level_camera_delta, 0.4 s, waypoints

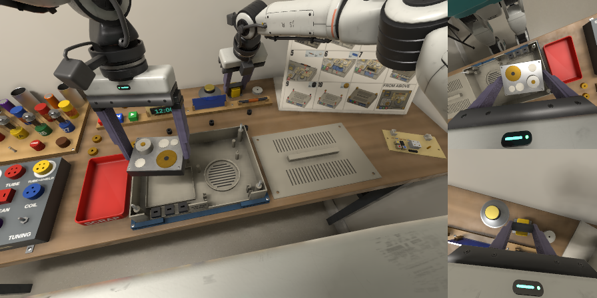R 38 433 571, -11 94 33, 95 0 31, 54. L -137 329 222, 4 98 -21, -100 4 0, 109. Base. Head -10 55. Camera 463, 0 82 57, 100 0 0

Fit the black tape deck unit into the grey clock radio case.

R500500500500500500490 L502536482496480504490
